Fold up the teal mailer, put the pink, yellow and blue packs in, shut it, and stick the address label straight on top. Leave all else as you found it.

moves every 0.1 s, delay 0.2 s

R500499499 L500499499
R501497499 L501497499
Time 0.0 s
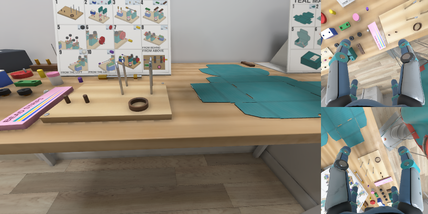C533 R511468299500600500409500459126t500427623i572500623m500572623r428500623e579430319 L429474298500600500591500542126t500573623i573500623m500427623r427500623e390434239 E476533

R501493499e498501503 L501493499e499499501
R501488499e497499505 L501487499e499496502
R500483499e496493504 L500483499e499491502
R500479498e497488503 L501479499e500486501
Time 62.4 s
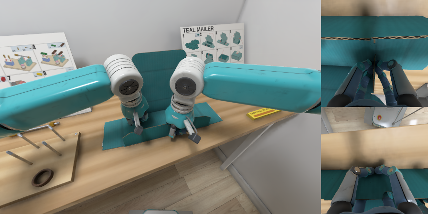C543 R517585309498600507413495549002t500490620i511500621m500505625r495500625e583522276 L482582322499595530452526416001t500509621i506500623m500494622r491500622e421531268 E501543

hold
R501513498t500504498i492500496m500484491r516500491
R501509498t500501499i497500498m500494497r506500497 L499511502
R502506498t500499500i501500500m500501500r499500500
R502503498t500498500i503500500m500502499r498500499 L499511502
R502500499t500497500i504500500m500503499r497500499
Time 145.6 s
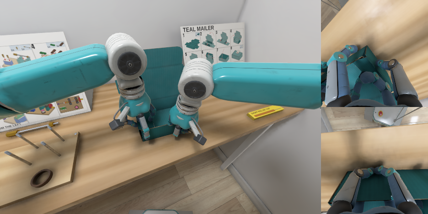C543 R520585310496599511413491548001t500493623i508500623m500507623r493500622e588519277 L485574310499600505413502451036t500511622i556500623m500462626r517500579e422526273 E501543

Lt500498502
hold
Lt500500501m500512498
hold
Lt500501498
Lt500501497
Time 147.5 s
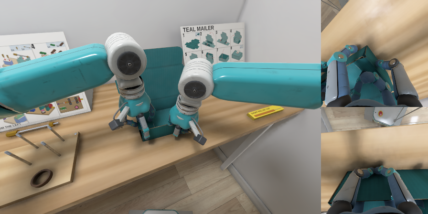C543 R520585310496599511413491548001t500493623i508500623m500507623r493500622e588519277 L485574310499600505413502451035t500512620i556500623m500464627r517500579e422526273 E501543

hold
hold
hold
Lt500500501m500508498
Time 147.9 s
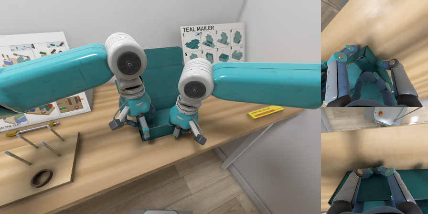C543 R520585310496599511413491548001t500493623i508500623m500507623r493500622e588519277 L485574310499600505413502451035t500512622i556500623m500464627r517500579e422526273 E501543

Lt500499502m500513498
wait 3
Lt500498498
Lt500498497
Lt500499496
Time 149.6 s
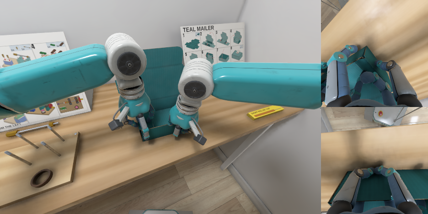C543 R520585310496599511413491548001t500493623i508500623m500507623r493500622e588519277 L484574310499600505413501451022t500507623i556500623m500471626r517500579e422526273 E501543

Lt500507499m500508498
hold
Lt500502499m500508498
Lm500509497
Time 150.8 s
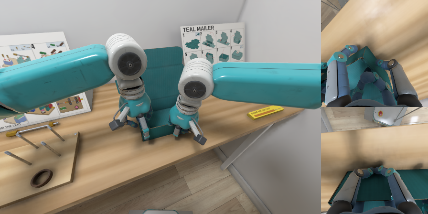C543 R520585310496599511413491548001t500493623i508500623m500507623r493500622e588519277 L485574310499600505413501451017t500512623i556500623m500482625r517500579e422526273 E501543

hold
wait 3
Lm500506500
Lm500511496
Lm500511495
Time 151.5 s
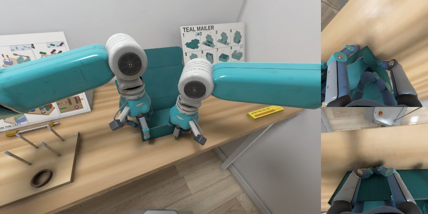C543 R520585310496599511413491548001t500493623i508500623m500507623r493500622e588519277 L485574310499600505413501451015t500512623i556500623m500484623r517500579e422526273 E501543

hold
hold
hold
hold
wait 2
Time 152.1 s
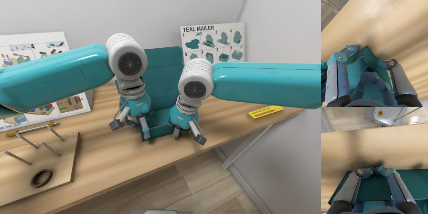C543 R520585310496599511413491548001t500493623i508500623m500507623r493500622e588519277 L485574310499600505413501451014t500512623i556500623m500485624r517500579e422526273 E501543

L499502501500500499500
L501503502
L501504502500500499500
L501504502500500499500
L500503501500500499500
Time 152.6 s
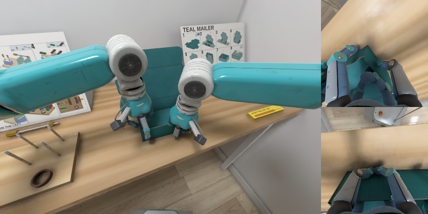C543 R520585310496599511413491548001t500493623i508500623m500507623r493500622e588519277 L486575310500600506413503451011t500512623i556500623m500488622r517500579e422526273 E501543

Lt500499500
Lt500498500
Lt500497499
Lt500496498m500507499
Lt500495498m500512493
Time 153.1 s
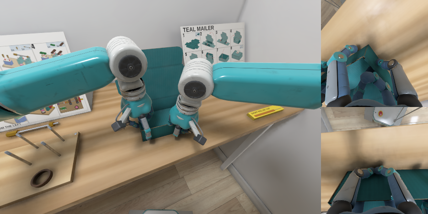C543 R520585310496599511413491548001t500493623i508500623m500507623r493500622e588519277 L486575310501600506413504451010t500513624i556500623m500489621r517500579e422527273 E501543

Lt500495498
Lt500495497
hold
hold
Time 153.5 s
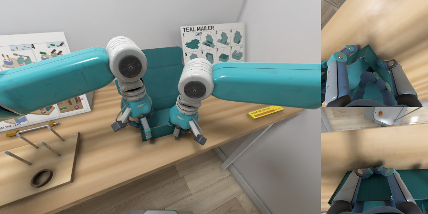C543 R520585310496599511413491548001t500493623i508500623m500507623r493500622e588519277 L486575310501600506413504451008t500512624i556500623m500490621r517500579e422527273 E501543

hold
hold
hold
hold
L500503501
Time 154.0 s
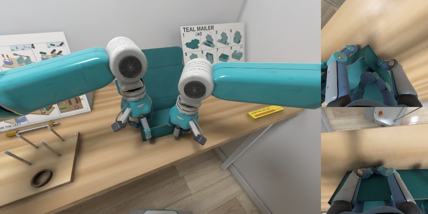C543 R520585310496599511413491548001t500493623i508500623m500507623r493500622e588519277 L486576310501600506413504451008t500512623i556500623m500490621r517500579e422527273 E501543

L500508501
L500512500
L500513500
L499513499t500499501r499500503
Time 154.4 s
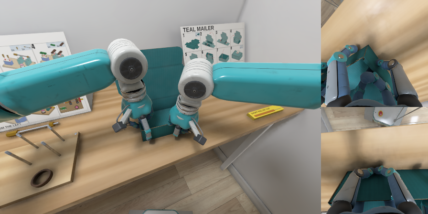C543 R520585310496599511413491548001t500493623i508500623m500507623r493500622e588519277 L486577311501600506413504451005t500512623i556500623m500493618r518500577e423527273 E501543

L499514499t500497501r498500508
L499514498t500495500m500505497r496500511
L499515498t500492497m500506496r496500511
Lt500491495m500507495
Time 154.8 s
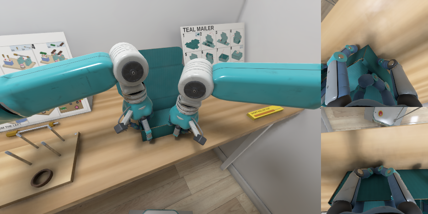C543 R520585310496599511413491548001t500493623i508500623m500507623r493500622e588519277 L486579311501600506413504451003t500515626i556500623m500498616r519500573e423527273 E501543

L498513498t500493496m500508494
L499514498
hold
L498515498
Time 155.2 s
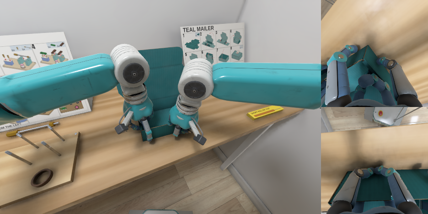C543 R520585310496599511413491548001t500493623i508500623m500507623r493500622e588519277 L486579312501600507413504451002t500515625i556500623m500499615r519500573e423527273 E501543

hold
Lt500496498r498500509
Lt500497498r496500511
Lt500498498
L498514497r496500511
Lt500496497
L498512497t500498499m500504498r498500506
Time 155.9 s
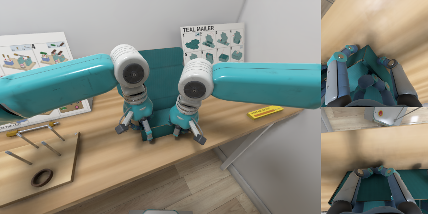C543 R520585310496599511413491548001t500493623i508500623m500507623r493500622e588519277 L486579312501600507413505451003t500516624i556500623m500499615r518500572e423527272 E501543

L498509497t500500501m500500501r499500500
L498505496t500501500i502500500m500499500r499500501
L499502496t500503500i503500500m500497500r498500503
L499498497t500504499i505500500m500496500r497500504
L499495498t500509499i508500500m500486503r490500522
L499491499t500520499i513500500m500474506r464500544
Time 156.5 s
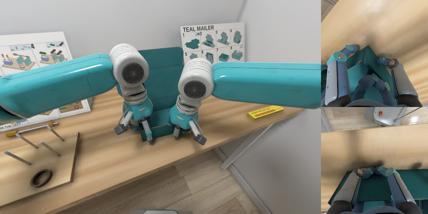C543 R520585310496599511413491548001t500493623i508500623m500507623r493500622e588519277 L486578310501600506413504451008t500518624i558500623m500496616r517500572e423527272 E501543

L500488499t500518500m500474506r444500546
L500486499t500510499i505500499m500480504r434500534
L499483497t500501499i498500500m500489502r434500515
R501513499499500499500 L493480496t500498499i496500500m500494501r437500505
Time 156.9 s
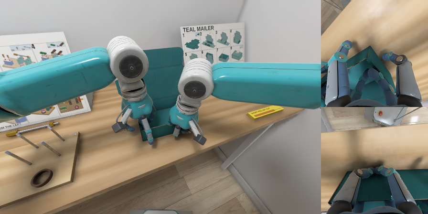C543 R520585310496599511413491548001t500493623i508500623m500507623r493500622e587519277 L487573309502600506413505452051t500537624i572500623m500473622r494500609e423526273 E501543

L487476494t500499500i495500500r453500497
L489475493i494500500m500498500r504500501e485489508
L489480494i494500500r529500503e482484511
L491488497i494500500r532500503e486487508
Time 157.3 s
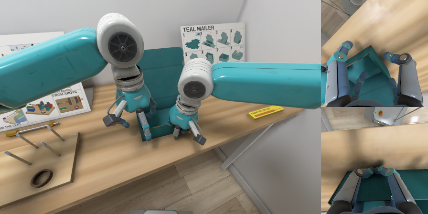C543 R520585310496599511412491548001t500493623i508500623m500507622r493500622e588519277 L485565306501600506413504451058t500536623i567500624m500465623r431500621e421525274 E501543

L496495499i494500500r520500500
Li493500500
Li493500500
Li493500500
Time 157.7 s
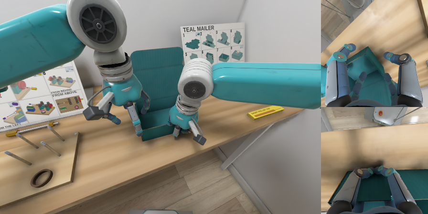C543 R520585310496599511412491548001t500493623i508500623m500507622r493500622e588519277 L482559304501600506413504451059t500536623i559500624m500464623r461500623e415520277 E501543

Li493500500
Li493500500
R503511499 L495498500499499498500t500510500i504500500m500490500r491500500e492498499
R503506498 L483495498498497493500t500511500i505500500m500489500r490500500e472493496
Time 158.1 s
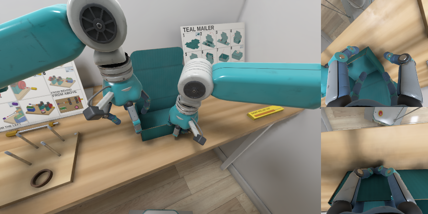C543 R520585310496599511412491548001t500493623i508500623m500507622r493500622e588519277 L482559304501600506413504451059t500536623i550500623m500464623r463500623e415520277 E501543

R503502498 L467490495496494487500i503500500r491500500e452494484
R503498498 L452486491494490481500i498500500
R501496497500501500500 L442483488493488478500i495500500
R496496496500503500500 L439483486493488478500i495500500
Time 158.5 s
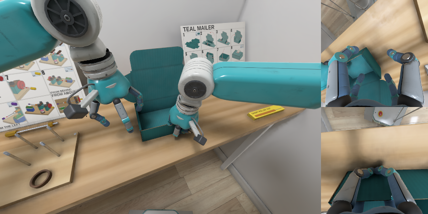C543 R520584309497599510412492548001t500493623i508500623m500507623r493500622e588519276 L472556302515599502418514445079t500546623i553500624m500454623r454500623e396518268 E501543

R491498496500506500500 L438485485493488480500
R486499495500509500500 L439490483494490486500e458487439
R484499494500510500500 L440495480495491494500e468485444
R483499494500511500500 L442501477496493501500
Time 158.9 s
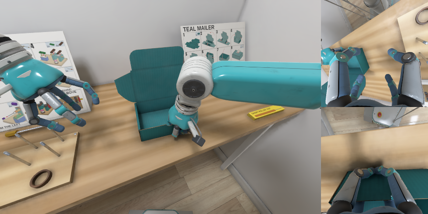C543 R518584308497599510416492553001t500493623i508500623m500507623r493500623e585520276 L446549296545589498436530429080t500547623i548500624m500453623r453500623e371513242 E501543

R482499494500511500500 L444505475497495507500
R482499494500511500500 L445507473498496511500
R482498495500511500500 L446507472498495513500
R482498495500511500500 L447507472498493514500
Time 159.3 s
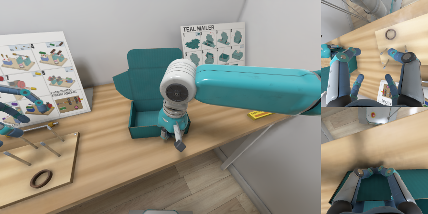C543 R511584306499599510424492565001t500493623i508500623m500507623r493500623e579522276 L423550287544590498443526422080t500547623i548500624m500453623r453500623e362505226 E501543

R482499495500511500500 L448506472499492514500e492470465
R482499495500511500500 L449504472499490514500e495471465
R481499495501511500500 L449504472499489515500e498474468
R481499496501511500500 L451505472499488515500
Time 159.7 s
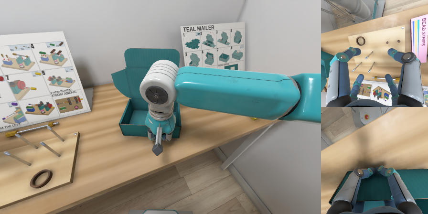C543 R502584304501599510438493578001t500493623i508500623m500507623r493500623e568524274 L397554274523597499448512415080t500547623i548500624m500453623r453500623e356487206 E501543

R483499497500510500500 L457511475499489513500
R487499498500507500500 L471523483499492509500
R491500498500505500500 L485531491499495505500
L494528497
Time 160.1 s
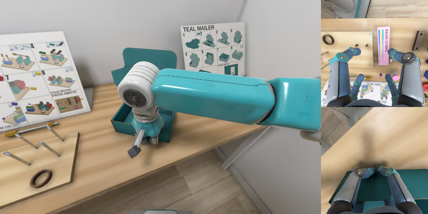C543 R494584302503599511451492587001t500493623i508500623m500507623r493500623e560524272 L376558263503600500461501408080t500547623i548500624m500453623r453500623e357482196 E501543

L499519499500500501500
L501508499
hold
Ri485500491m500482489r518500489
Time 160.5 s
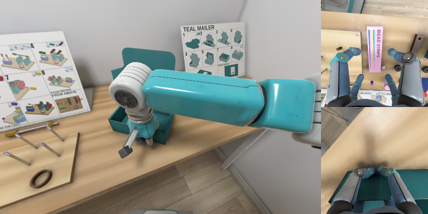C543 R493584302504599510454492588001t500493623i508500623m500507623r493500623e559524272 L374569261500600500464500407080t500547623i548500624m500453623r453500623e358487196 E501543

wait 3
L501498498
hold
hold
L499499499
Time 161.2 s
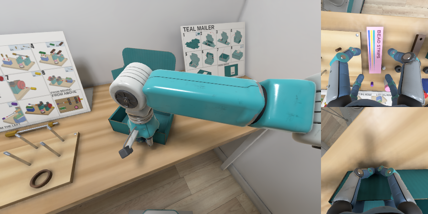C543 R493584302504599510454492588001t500493623i508500623m500507623r493500623e559524272 L374569261500600500464500407080t500547623i548500624m500453623r453500623e358487196 E501543

hold
hold
R502497499t500506497i493500496m500490495r510500495 Lt500498500i498500500m500503500r503500500
R503497498t500499500i499500500m500499500r501500500 Lt500493499i490500499m500511499r511500499
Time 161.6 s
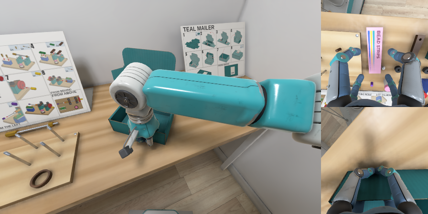C543 R493584302504599510454492588001t500493623i508500623m500507623r493500623e559524272 L374569261500600500464500407080t500547623i548500624m500453623r453500623e358487196 E501543

R502497498t500499500i502500500m500501500r499500500 Lt500498500i497500500m500504500r504500500
Rt500498500i503500500m500503500r498500500 Lm500499500r499500500
R500497499t500497499i504500499m500504499r497500499
R500496499t500492499i508500499m500509499r492500499 Lm500497500r497500500
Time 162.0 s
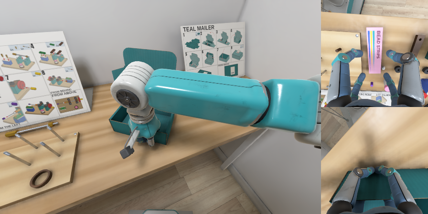C543 R494584301504599511454492588005t500490624i510500623m500509624r491500624e560525272 L374569261500600500464500407072t500544623i543500623m500458623r458500623e358487196 E501543

R500491500t500483499i516500500m500517499r482500499
R500484500t500480500i522500501m500523500r476500500
R499476500t500477501i524500501m500525501r475500501
R497470500
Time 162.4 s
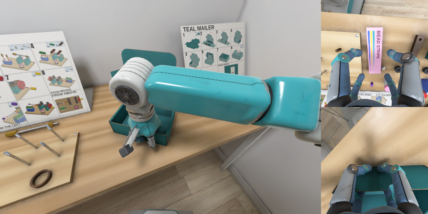C543 R494580301504599511454492588036t500475623i524500623m500524623r476500623e560524273 L374569261500600500464500407075t500545623i544500624m500456623r456500623e358487196 E501543

R497467500t500491500m500510500
R499466500
R509466503500499500500e509488511
R522468507499497500500
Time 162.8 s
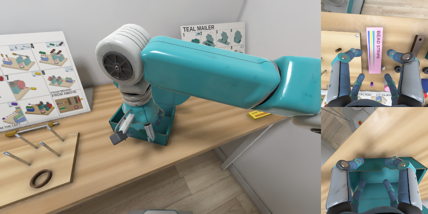C543 R493566301503599511454492588068t500459623i541500623m500540623r460500623e560520276 L374569261500600500464500407075t500545623i544500624m500456623r456500623e358487196 E501543

R540480511499494500500e538491512
R555493514499491500500e555489511
R562498516498490499500e559488505
R563499517498491499500
